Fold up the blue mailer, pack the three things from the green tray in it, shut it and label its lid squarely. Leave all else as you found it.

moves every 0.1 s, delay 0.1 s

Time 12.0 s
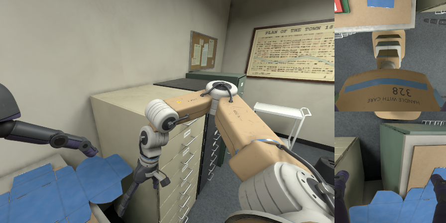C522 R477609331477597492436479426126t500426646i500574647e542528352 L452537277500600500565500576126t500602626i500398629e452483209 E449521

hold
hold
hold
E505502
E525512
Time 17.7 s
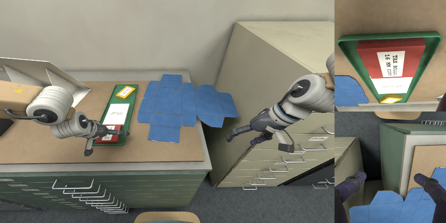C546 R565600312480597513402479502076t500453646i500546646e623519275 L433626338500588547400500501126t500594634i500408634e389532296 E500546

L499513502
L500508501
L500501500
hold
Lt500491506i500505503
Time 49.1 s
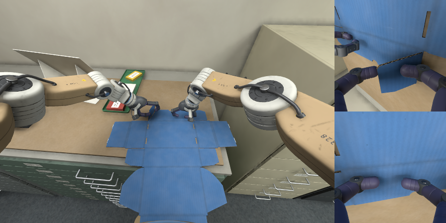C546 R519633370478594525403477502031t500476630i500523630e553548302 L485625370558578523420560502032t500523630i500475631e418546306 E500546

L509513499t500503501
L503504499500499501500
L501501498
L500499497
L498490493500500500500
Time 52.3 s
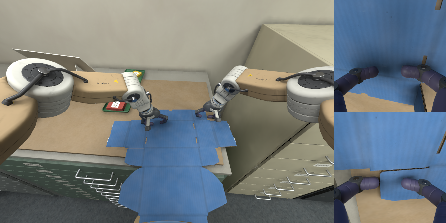C546 R549634369484596525402483502032t500475629i500523630e578544303 L487633358523595523403523502031t500523629i500476631e437540307 E500546

R494493498500500515500 Lt500503502
R494489498500500519500 Lt500503503
R494486498500500521500t500504500
R493483498500500521500t500506499
R489482498501499521500t500508498 Lt500503504
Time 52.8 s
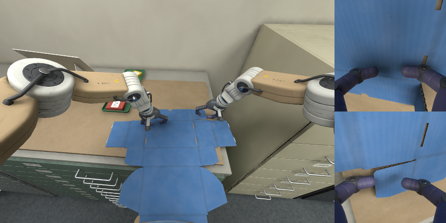C546 R547629369458587525410457503036t500471632i500523630e590546300 L487633358522595523403522502031t500523628i500476631e436540306 E500546

R485482498501499520500t500508498
R480483497500499516500t500508498e506505497 Lt500503504
R475485497500499510500t500508499 Lt500503504
R472488498500500505500
R472490498
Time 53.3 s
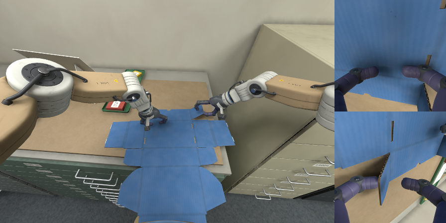C546 R539621369438574525424435501028t500479629i500523630e594547298 L487633358522595523403523502032t500524629i500476631e437540307 E500546

R471496498500500498500t500501500 Lt500503504
R469502499500500495500t500499500
R471508499500500495500 Lt500503504
R473512498500500496500t500498500
R479516498501500496500t500497501
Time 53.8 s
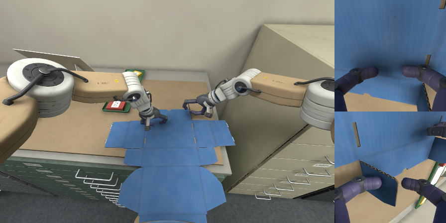C546 R525623369441577525421439502028t500479629i500523630e584548302 L487633358522595523403522502032t500524630i500476631e437540307 E500546

R484517499501500496500
R491511499t500497501
Rt500497501 Lt500504505
hold
R500499497
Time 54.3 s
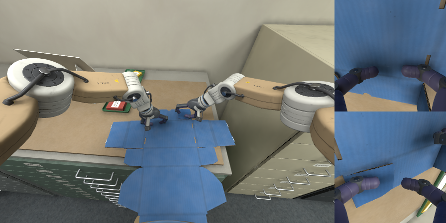C546 R519628370445579525418443501031t500476629i500523630e578551303 L487633358522595523403522502032t500524630i500476631e437540307 E500546

R502490493500500499500t500498502
R505479487500500498500
R509474474499500496500 Lt500505504
R510477461498499493500e529473495 L501502498
R507488454496498491500t500501499 L501489498
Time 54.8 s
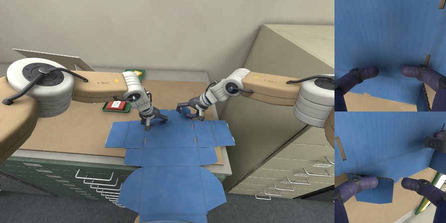C546 R521622364448581525416446502033t500474631i500523630e586545301 L487633358522595523403522502032t500524630i500476631e437540307 E500546

R502499453493497490500 L498477495
R499504452492497490500 L486478480497501499500t500500499
R497505452492497490500 L473488462494502499500t500497497e462481499
R497506452492496490500 L467495454493502499500
R498506452492496490500e488493504 L465497451492502499500t500498498
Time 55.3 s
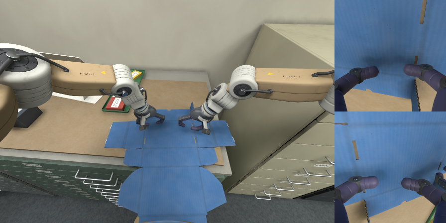C546 R522621337463592513407462503032t500475630i500523630e591536300 L480625348524596517403524502034t500526632i500476631e422530306 E500546

R499506454492497490500 L467496452491502500500
R499506457492497491500 L467497453491502500500t500499499
R500505472494498494500 L467499452491502500500
R500500489 L469498455492502500500
L481498472494501501500
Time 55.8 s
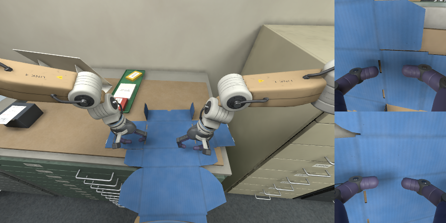C546 R522626319475597501403475502032t500475630i500523630e586536301 L464626326525597505403524502032t500525630i500476631e405528302 E500546

L493499488
hold
L501499499
hold
hold
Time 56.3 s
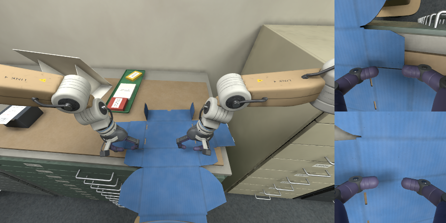C546 R522625318476597500403476502032t500475630i500523630e586536301 L459626319524597499403524502032t500524630i500476631e400527301 E500546

R500499498
R499499498
hold
R500499499
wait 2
R499508499500499500500 L497512498500500504500
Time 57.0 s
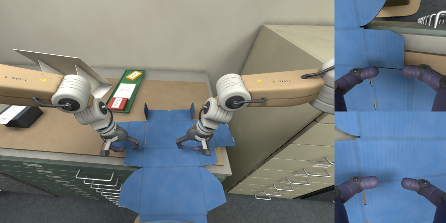C546 R522626318476597500403476502032t500475630i500523630e586536302 L459626319524597499403524502032t500524630i500476631e400527301 E500546

R498517500 L494525497500499507500
R499521501500499500500 L497524497500499506500
R500520500 L501517498501499504500
R500512499 L506507499501500501500
L509501499500500498500
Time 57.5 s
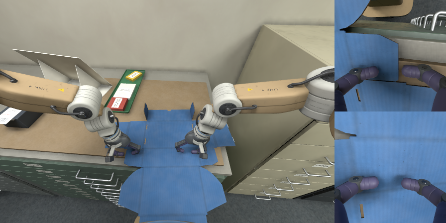C546 R521634319476597500403476501031t500476629i500523630e583542302 L458635319516599500401516501032t500524629i500476631e406533304 E500546

L509498499500500495500
L507496499500500491500t500500502
L506492499500500486500
Rt500499502 L506489499500500482500e465506485
Re502503500 L506486499501500479500t500495500e463507481
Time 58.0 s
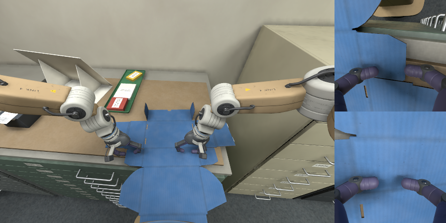C546 R521633319478597500403478501032t500475629i500523630e583541303 L461632319532595499405532500037t500530632i500476631e397534300 E500546

L508482499501500478500t500493498
Rt500500502 L511480500501500478500t500491497
L515482500501501479500t500489497
L520483500501501484500t500489497
L525484499500500489500t500489497
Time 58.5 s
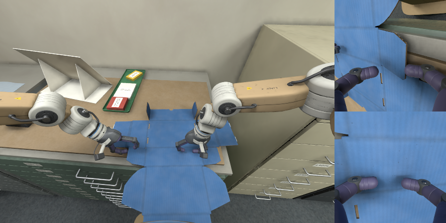C546 R522633320478597500403478501033t500474629i500523630e584540303 L464624319560580500420560500035t500527630i500476631e384538293 E500546

Rt500502503 L530487499500500494500t500492499
L533492499t500497503
L536500499500501501500t500503507
L534504500500500504500t500505504e531497519
L528507499500500505500t500505503e531499518
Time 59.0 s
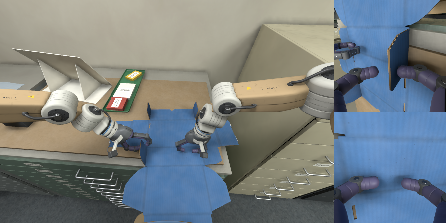C546 R521633320478597500403478501031t500476630i500523630e582540303 L480621319562578499422562500027t500519629i500476631e392539298 E500546

L524510499500500504500t500505503e527506514
L520516499500500503500t500505502e526510512
L516517499501500503500e522510509
Rt500499502 L509513499t500504501i500502499e514506505
L502504499500499501500e505505502
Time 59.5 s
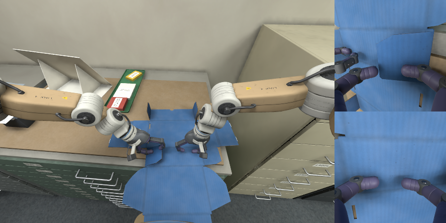C546 R521633320478597500403478501031t500476630i500523630e582540303 L489628319558582499418558501032t500524631i500475631e403541303 E500546

L500501499e501503500
L499499500
L497490503500500500500
R498503497 L494480510501500502500t500502501
R498494497 L492474525502499505500
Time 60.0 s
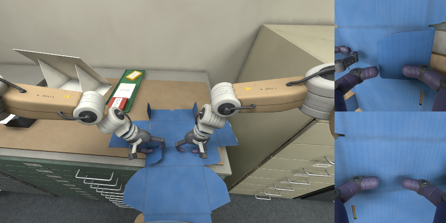C546 R521633319478597500403478501031t500476630i500523630e582540303 L488625321556583500417556501033t500526631i500476630e404539303 E500546

R501485498 L491478534502499508500
R518486499500500501500 L494494523501499513500t500499499
R536493498500500499500t500500498 L499512507499500517500t500498499
R544498497500500498500 L503521499498501519500e550495509
R545499498500500498500 L503521499498501518500
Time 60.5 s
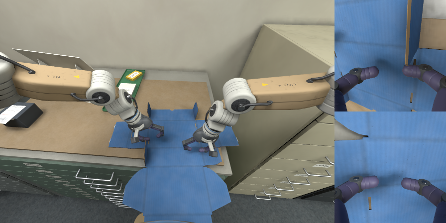C546 R533629318478598500402478501032t500475631i500523630e594537299 L486626330534594500406534501032t500525630i500476630e419532306 E500546

R544499499500500498500 L501512499500500512500
R541499499500500497500 L500504498
R525499498
L498499498500500500500
L498499499
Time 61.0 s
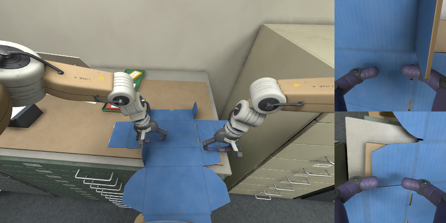C546 R549629318481598500402481501032t500475630i500523630e604536294 L486629330524597500403524500032t500525630i500476630e427532307 E500546

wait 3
R499499499
hold
hold
R499498499
hold
hold
R507504499500500499500 L507504499
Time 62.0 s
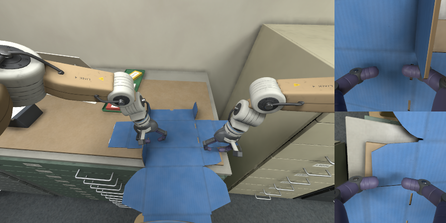C546 R549629318481598500402481501032t500475630i500523630e604536294 L486629330524597500403524500032t500525630i500476630e427532307 E500546

R514509500500500498500 L513510499
R511512499500500498500e500504501 L510512499
R502512499500500498500 L503511499
R493507499 L499506499
R489501499500500501500
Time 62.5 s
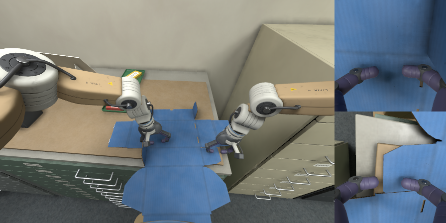C546 R552634319484599500401484501032t500475629i500523630e604538294 L489633331523597500403523500032t500524629i500476630e431535307 E500546

R489499499500500506500
R493496499500500509500
R494493499500500514500
R494489499500500518500t500503501 L499504499500501498500
R494485499500500520500t500505500
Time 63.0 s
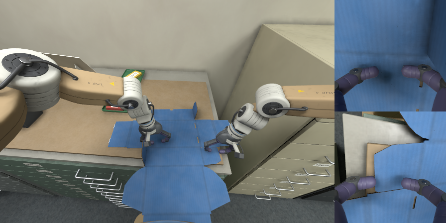C546 R549632319467594500406467501037t500470631i500523630e611540290 L489633331522598500402522501032t500524629i500476630e432535307 E500546

R493483499500500521500t500507499 Lt500501502
R490482500500500521500t500509498
R486482500500499521500t500511497
R480483500501499516500t500511497 Lt500499502
R476485499501499511500t500510498
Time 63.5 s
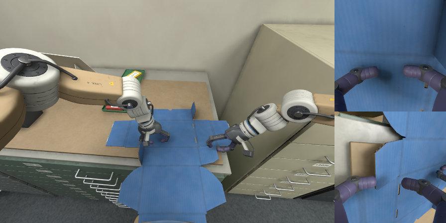C546 R544624319438579501421438501031t500476628i500523630e621544280 L488633331522598500402522501033t500526629i500476630e431535307 E500546

R471487498t500506499e493499507
R470491498t500499501
R471496499500500498500t500495501 Lt500499502
R471503498500501495500t500494502
R472507498500501495500
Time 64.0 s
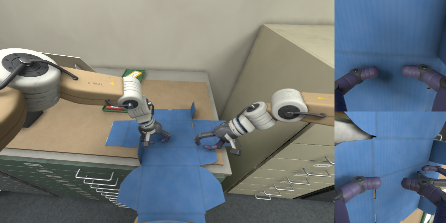C546 R532621319437577500423437501029t500478629i500523630e617544285 L489633331522598500402522501032t500524630i500476630e433535307 E500546

R474511498500500497500
R479516499500500497500 Lt500500502
R484518499501500496500
R492511499
Lt500500503
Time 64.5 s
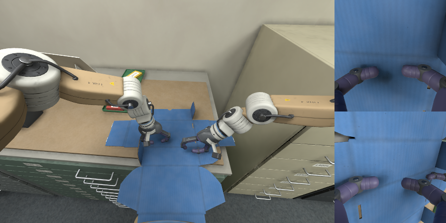C546 R521629319442582500418442501031t500476630i500523630e605548293 L489633331522598500402522501032t500524630i500476630e433535307 E500546

R500500499
R501498498500500499500
R506491495502501496500
R512482493505503493500
R517481491506503492500
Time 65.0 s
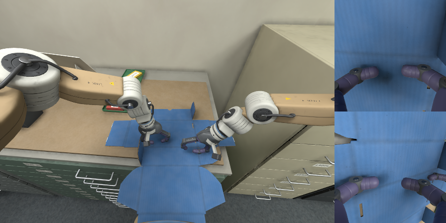C546 R523626317447585504415447501031t500476630i500523630e606545293 L489633331522598500402522501031t500524630i500476630e433535307 E500546

R520484490506503491500e507479497 Lt500501502
R522491490505503488500
R522496491505503486500t500502500 L502502498t500503502i500498500
R515498494505502485500t500504499i500496499 L505490506500500496500t500504502
R507498496505501485500t500505500i500496500 L508477513500499494500t500505502i500497500
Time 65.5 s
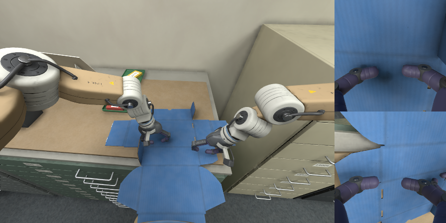C546 R534621313467593515406466501029t500477630i500523630e606535293 L490632332523597500403523501035t500526631i500475630e432535307 E500546

R503498497505501484500t500502499i500497499 L508478513498493494500t500503500
R502498497504501484500t500502501i500496501 L506490506496486495500t500502498i500497500
R501498497503501490500t500502501i500496501 L505498502495483495500
R500498498t500508501i500496501 L505499502495483496500t500502499i500497500
Rt500504500i500495500 L506499502494483496500
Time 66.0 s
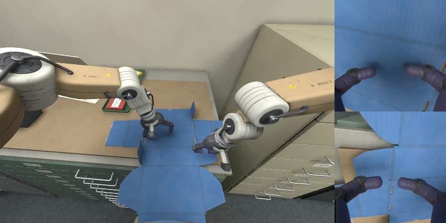C546 R536621313486597521401485501018t500483630i500517631e594530298 L494626336532595500408531478042t500530630i500471630e431536307 E500546

R500499499500500499500t500503500i500495500 L508498502494483496500t500503500i500497500
Rt500502500i500495500 L507498502494483496500t500502500
Rt500503500i500495500 L506499501494484496500t500502502i500497502
Rt500504500i500495500 L505499502494484496500t500502502e501506500
Rt500504500i500495500 L506499502494484496500t500502503i500497504
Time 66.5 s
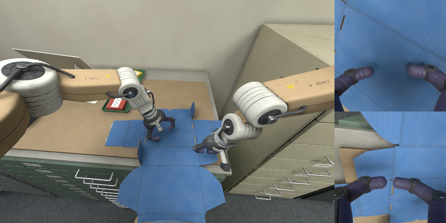C546 R536621313487597521401486501006t500488630i500510631e593530299 L498626338538592499421532447049t500533632i500467632e430540307 E500546

Rt500504500i500495500 L506499502494484496500
Rt500504500i500495500 L506499502493484496500t500503504i500497504
Rt500504500 L506499502493484496500t500502502
Rt500501499i500497499 L506498502493484496500t500503504i500497504
Rt500502498i500495497 L506499502492484496500t500501502
